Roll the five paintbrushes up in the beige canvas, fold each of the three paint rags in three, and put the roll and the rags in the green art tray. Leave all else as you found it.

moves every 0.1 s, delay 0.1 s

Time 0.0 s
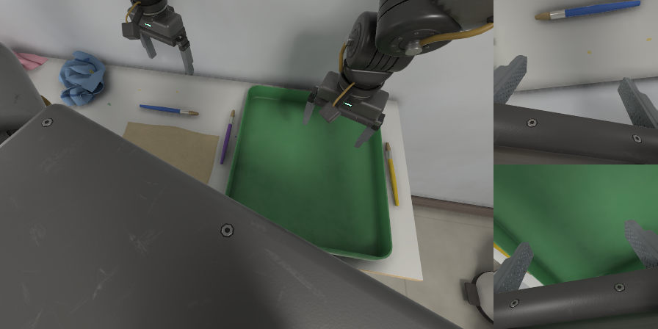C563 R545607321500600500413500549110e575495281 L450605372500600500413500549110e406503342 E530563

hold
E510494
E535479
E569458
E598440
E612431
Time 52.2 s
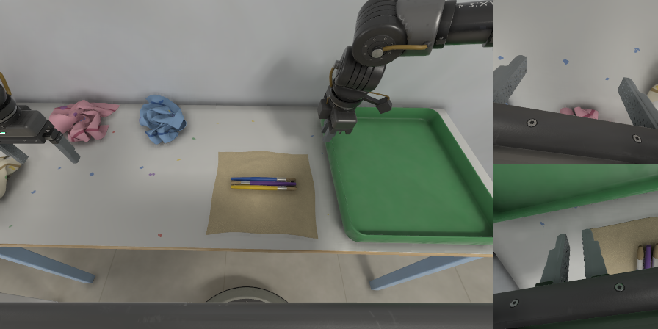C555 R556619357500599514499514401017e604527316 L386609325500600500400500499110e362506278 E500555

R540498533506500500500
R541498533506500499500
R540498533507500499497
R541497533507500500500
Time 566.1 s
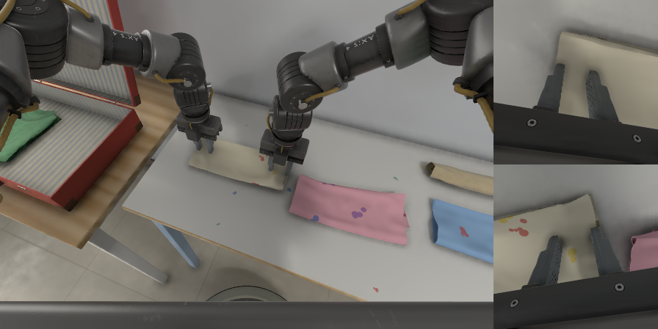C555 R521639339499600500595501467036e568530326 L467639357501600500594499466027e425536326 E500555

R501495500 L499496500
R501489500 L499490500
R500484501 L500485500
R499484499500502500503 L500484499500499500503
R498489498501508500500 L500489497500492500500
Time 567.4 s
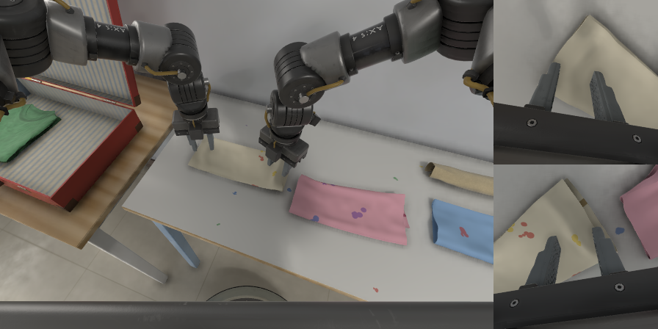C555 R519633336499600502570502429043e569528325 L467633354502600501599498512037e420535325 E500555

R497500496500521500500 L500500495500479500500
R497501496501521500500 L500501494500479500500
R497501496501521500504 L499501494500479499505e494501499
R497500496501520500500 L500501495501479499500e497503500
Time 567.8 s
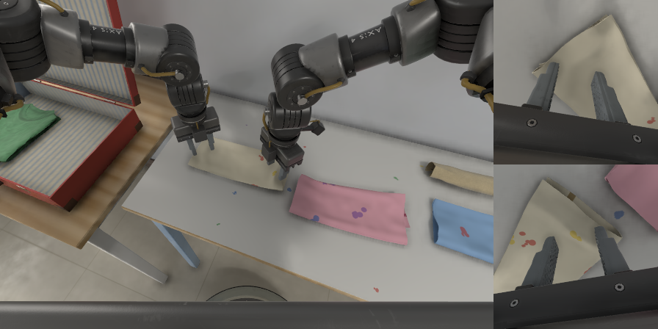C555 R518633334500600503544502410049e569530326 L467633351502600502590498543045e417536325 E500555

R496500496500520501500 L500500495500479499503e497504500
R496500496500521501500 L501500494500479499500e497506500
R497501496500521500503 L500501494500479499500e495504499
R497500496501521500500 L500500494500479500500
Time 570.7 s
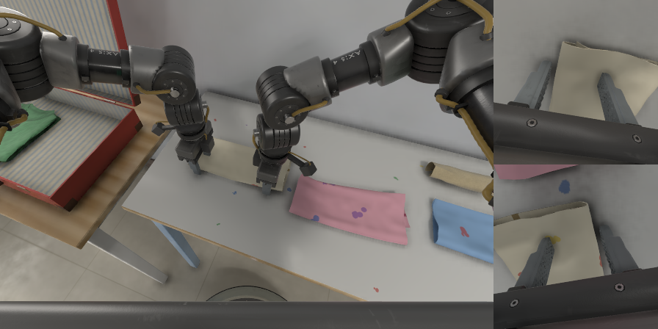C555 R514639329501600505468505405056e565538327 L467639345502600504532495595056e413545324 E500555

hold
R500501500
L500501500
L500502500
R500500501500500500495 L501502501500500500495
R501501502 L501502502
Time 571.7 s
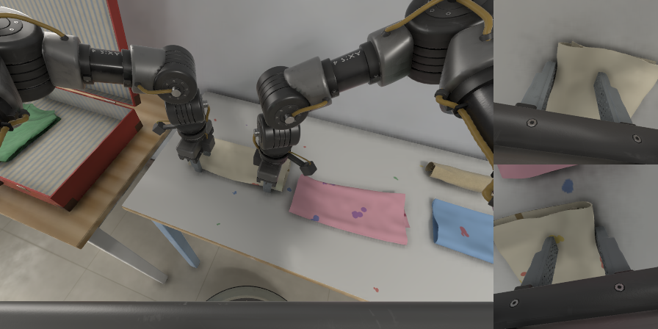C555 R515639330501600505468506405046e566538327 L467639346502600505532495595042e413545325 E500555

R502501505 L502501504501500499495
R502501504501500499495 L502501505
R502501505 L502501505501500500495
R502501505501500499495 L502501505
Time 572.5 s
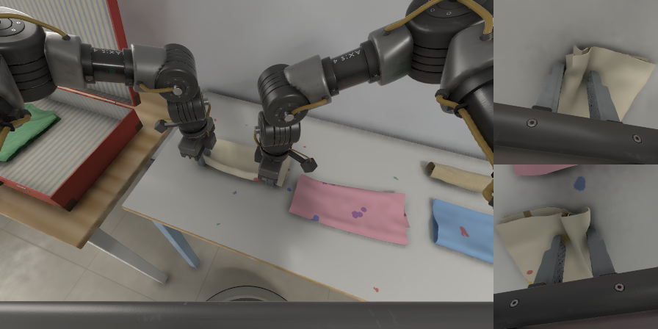C555 R515639332502600507468508406027e566538327 L468639349503600507532492595024e414545325 E500555

R501501504 L501501504501500500495
R502501504501500500495 L501501504
R502501504 L501501504501500500495
R502501504501500499495 L501501504501500500500
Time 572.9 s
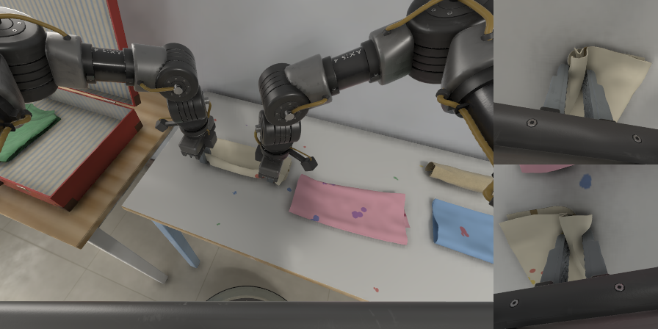C555 R516639334502600509468509406017e566538327 L468639350503600509532491594014e414545325 E500555

L501502503501500500495
R501501502501500500496
hold
R500501501500500500500
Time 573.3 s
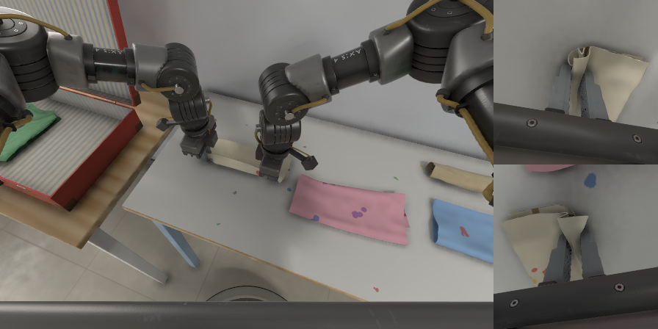C555 R516639335503599510468510406013e566538327 L469639351503599509532490594012e415545325 E500555

R500501500 L499502501500500500496
R500501500500500500496
hold
L500502500
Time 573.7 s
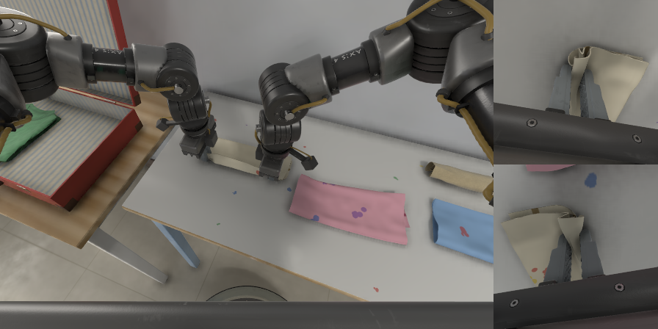C555 R516639335502599510468510406012e566538327 L469639351504599510532490594012e414545325 E500555

hold
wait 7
R500491500 L499492500
R500482500 L499482500
R500474500500500500497 L500474500
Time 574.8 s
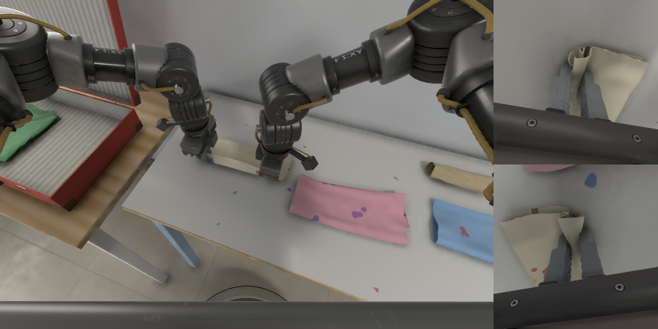C555 R516637335502599510468510406012e567535326 L469637351504599510532490594011e414543324 E500555

R500474499500500500497 L500474499500500500497
R500471498 L500471499
R500470498499500500497 L499470498e498471496
R499468497 L498468497500500500497e501465495
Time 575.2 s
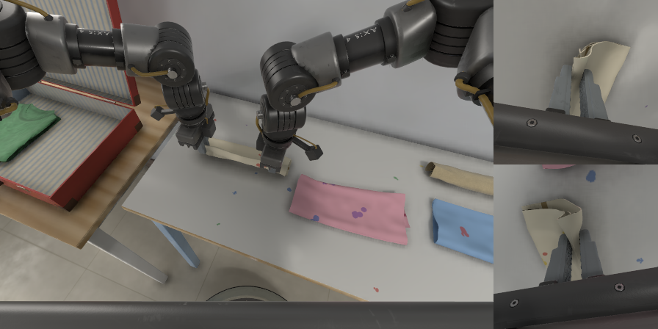C555 R516626334502599510468510406011e568527325 L469626351504599510532489594011e413535323 E500555

R499468496 L498468496e500467494
R499468496 L498468497
R499469497e500474492 L498468497e499473493
R499469497e500474491 L498469497e501469491
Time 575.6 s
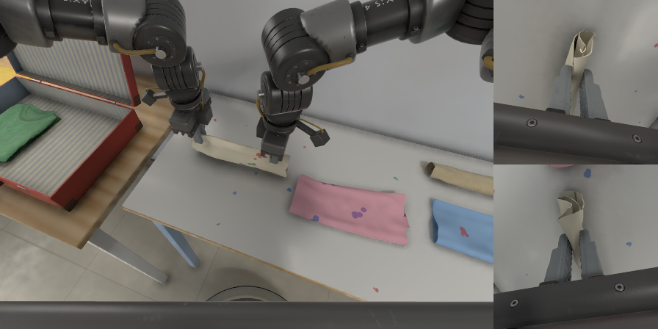C555 R516614333502600509468510406011e570518323 L468614349504599510532489594011e412524321 E500555

R499470497e501477491 L499470497e502471491
R500480497 L500480498
L500491499
R500500501
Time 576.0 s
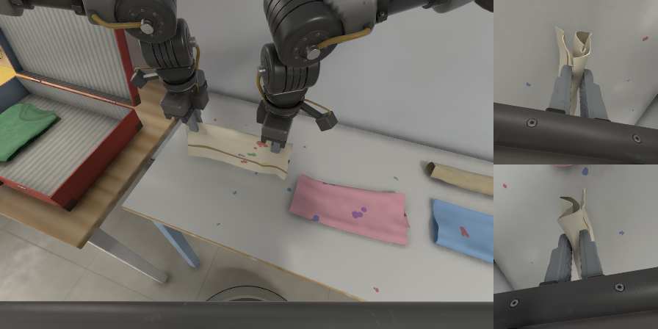C555 R516604332502600510468510406011e570512320 L468604349504599510532489594011e412516319 E500555

hold
hold
hold
hold
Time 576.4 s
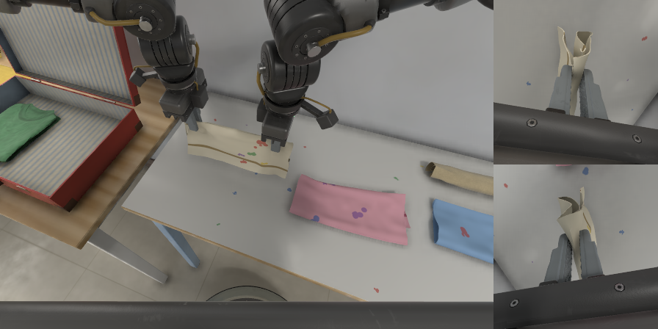C555 R516604332502600509468509406011e570512320 L467604348504599510532489594011e412516318 E500555

hold
R500500500
hold
hold
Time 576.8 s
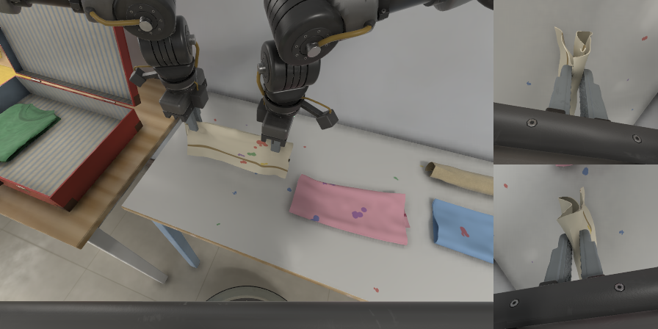C555 R516604332502600509468509406011e570512320 L468604348504599510532489594011e412516318 E500555

hold
hold
hold
hold
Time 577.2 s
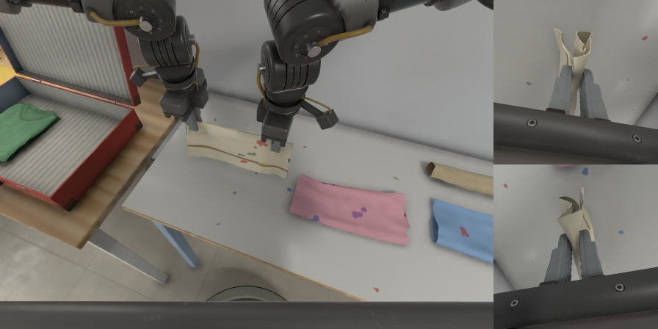C555 R516604332502600509468509406011e570512320 L468604348504599510532489594011e412516318 E500555

R500488500e499488495 L500488500
R500476500e498473488 L500476500
R500467499e499468485 L500467500
R500469498 L500469499e504473489
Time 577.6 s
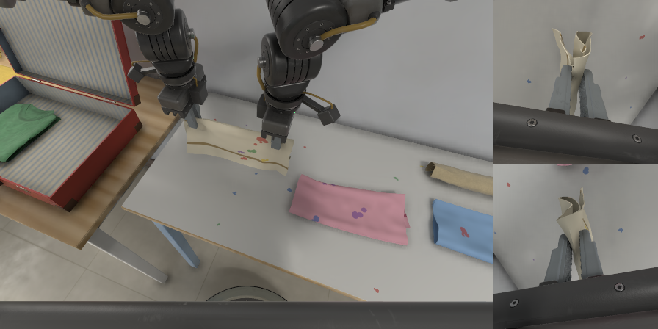C555 R516599332502600509468510406011e570504316 L467599348504599510532489594011e412511316 E500555

R500479499 L500479499e505477490
L500491500499500501500
hold
hold
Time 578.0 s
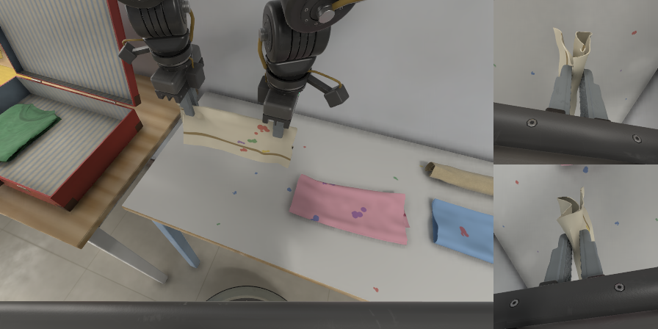C555 R516591332502600509468510406011e570500315 L467592348503600509532490594011e413505314 E500555

hold
hold
hold
L501500500
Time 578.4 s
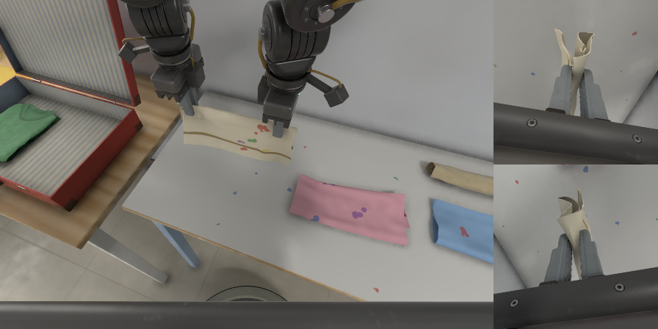C555 R516591332502600509468510406011e571500315 L467592348503600509532490594011e413505314 E500555

R500500499
R500500499
hold
hold
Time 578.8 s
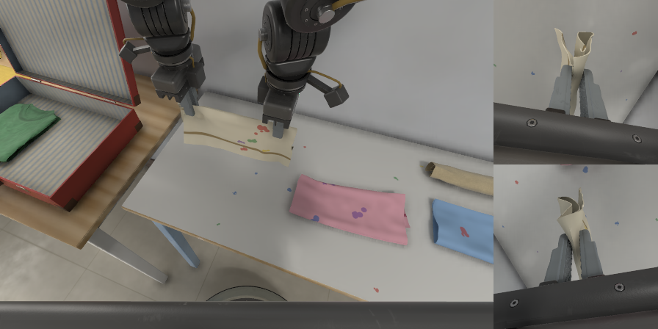C555 R516592332502600509468509406011e571500314 L468592348503600509532490594011e413505314 E500555

hold
hold
hold
B500500498
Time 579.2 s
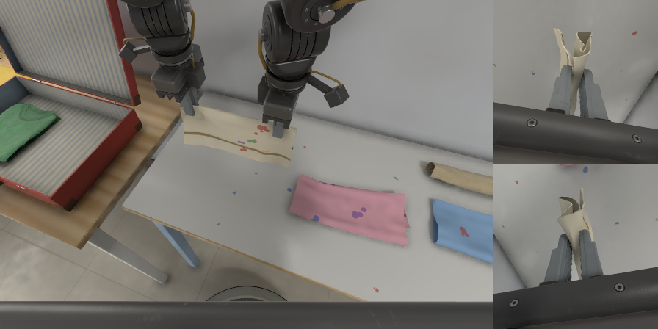C555 R516592332502600509468509406011e571500315 L468592348503600509532490594011e413505314 E500555

B500500494
B500500488
B500500482
B500500475
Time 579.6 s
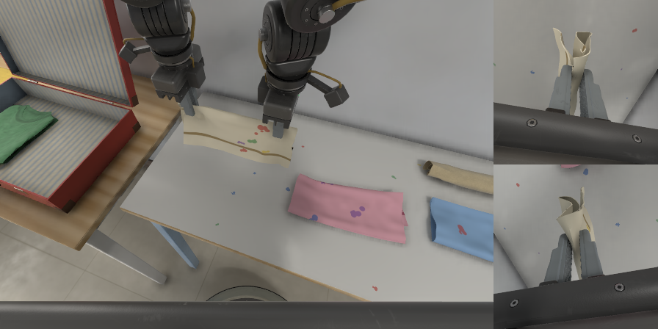C555 R516592332502600509468509406011e572500314 L468592348503600509532490594011e414505315 E500555

R501500500 B500500469
L501500499 B500500463
B500500458
L502499500 B500500452
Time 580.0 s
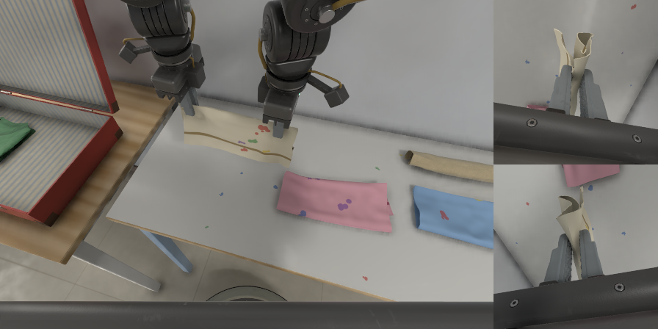C555 R516592332502600509468509406011e573500313 L468592348503600509532490594011e415505316 E500555

R501500499500501500500 B500500448
R501499499 B500500442
B500500438
R501499500 B500500433
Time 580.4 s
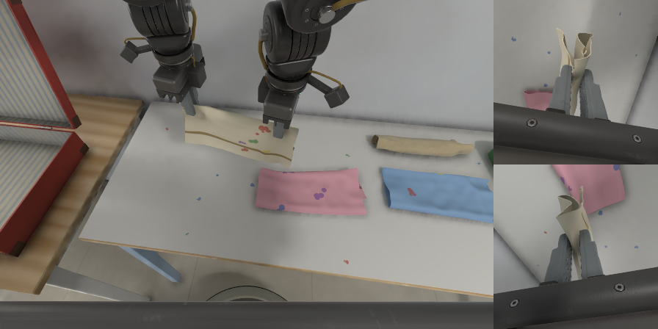C555 R516592332503600509468509406011e573500313 L468592348503600509532490594011e416505316 E500555

R501500500 B500500428
B500500426
L501500499 B500500422
B500500419
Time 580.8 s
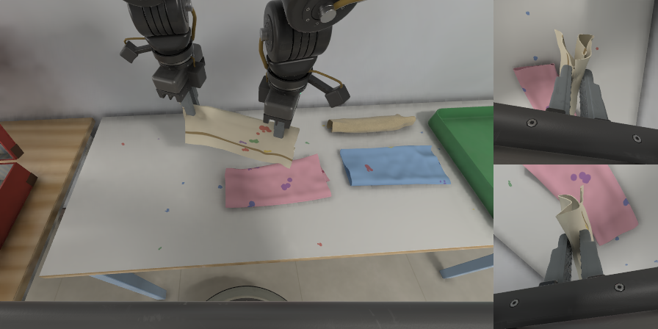C555 R516592332503600509468509406011e574500312 L468592348503600509532490594011e417505317 E500555

L501500499500500500497 B500500417
B500500414
B500500412
B500500410
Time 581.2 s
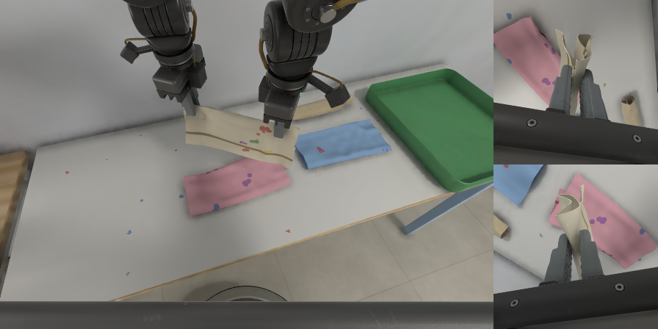C555 R516592332503600509468509406011e571500314 L468592348503600509532490594011e414505314 E500555

L500499500500500500497 B500500410
B500500409
L500500500501500500497 B500500409
B500500410
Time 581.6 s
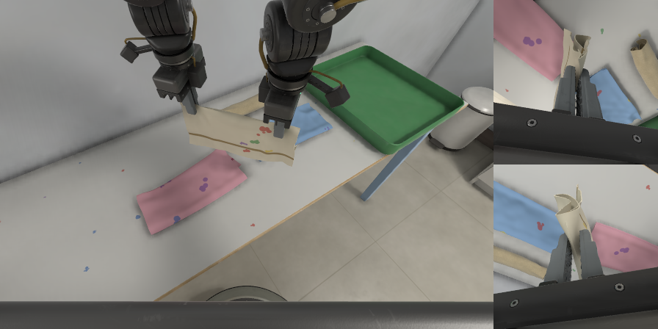C555 R516592332503600509467509406011e574500312 L468592348503600509532491594003e417505317 E500555

B500500411
L500499499500500500505 B500500411
B500500412
R501500499501500500497 B500500415
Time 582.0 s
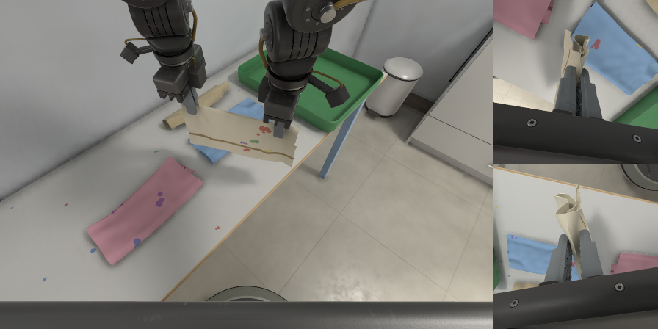C555 R516592332503600509467509406010e574500312 L468592348503600509532490594003e417505317 E500555

R500500499501500499497 B500500417
B500500422
R499499500500500500500 B500500425
B500500427
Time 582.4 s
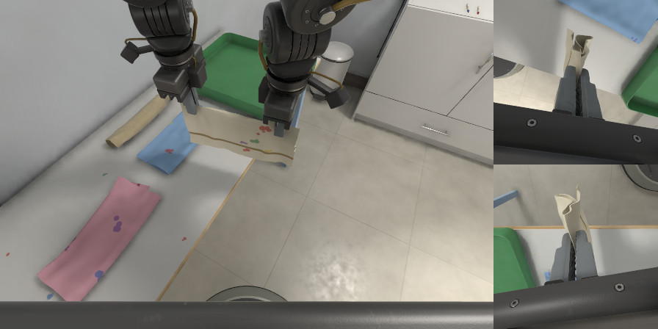C555 R516592332503599510468510406004e573500313 L468592348503600509532490594003e417505316 E500555

L499500500 B500500431
B500500436
B500500441
B500500446
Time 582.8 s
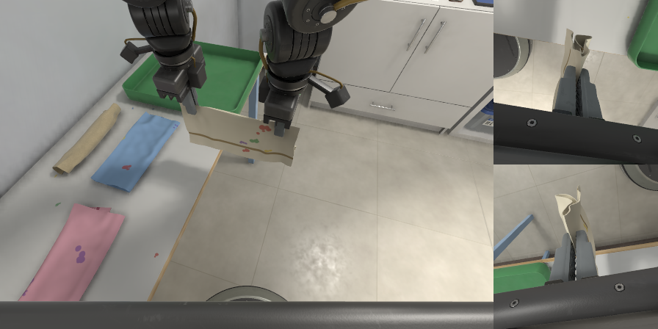C555 R516592332502599510468510406004e573500313 L468592348503600509532490594003e415505316 E500555

B500500451
B500500456
R499500500 B500500461
B500500467
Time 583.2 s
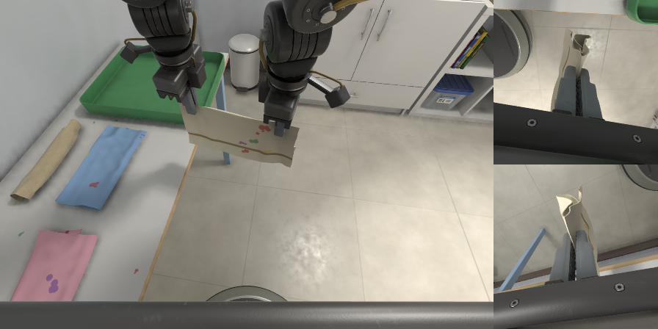C555 R516592332503599510468510406004e571500314 L468592348503600509532490594003e414505314 E500555

L499499499 B500500474
B500500480
B500500486
R499500500 L498500500 B500500492
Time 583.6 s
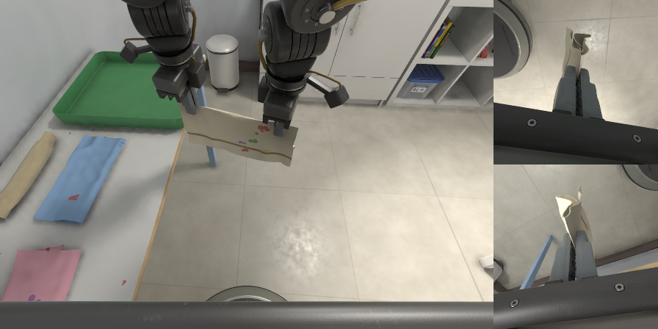C555 R516592332503599510468510406004e571500314 L468592348503600510532490594003e414505314 E500555

hold
hold
hold
hold
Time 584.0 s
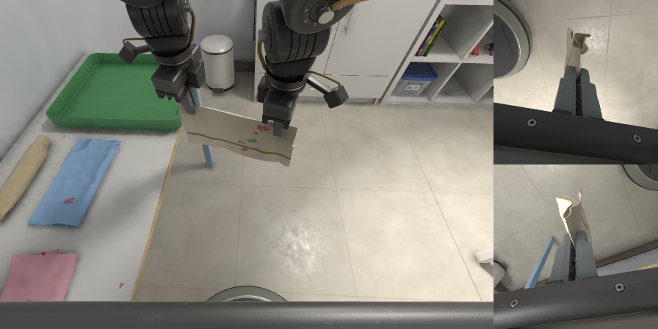C555 R516592332503599510468510406004e570500315 L468592348503599510532490594003e413505314 E500555

hold
hold
hold
hold
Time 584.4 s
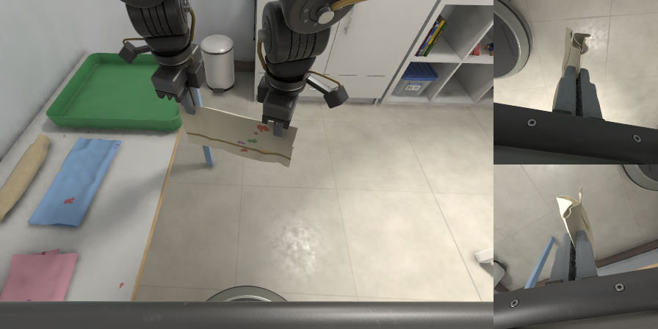C555 R516592332503599510468510406004e570500315 L467592348503600510532490594003e413505314 E500555

hold
hold
hold
hold
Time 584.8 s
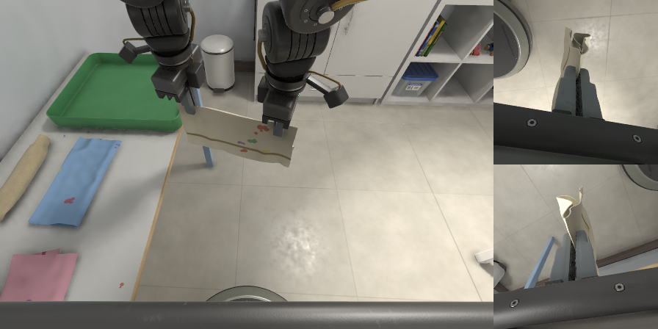C555 R516592332503599510468510406004e570500315 L468592348503600510532490594003e413505314 E500555

hold
hold
B503500499
B508500499
B516500499
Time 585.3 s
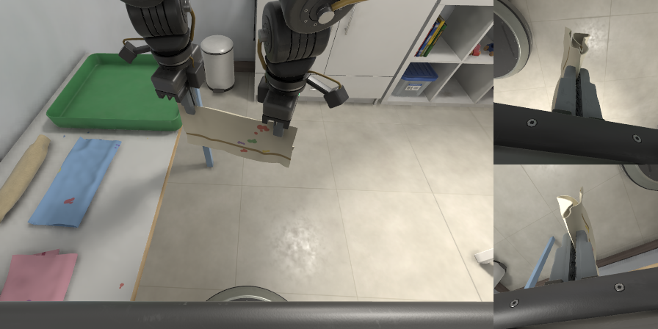C555 R516591332503599510468510406004e570501315 L468591348503599510532490594003e413505314 E500555

B524500500
B532500500
B538500500
B544500499
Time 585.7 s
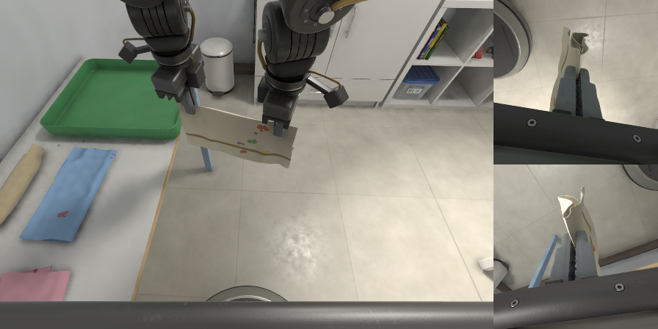C555 R516592332503599510468510406004e570500315 L468592348503599510532490594003e413505314 E500555

B550500499
B557500499
B562500499
B566500498
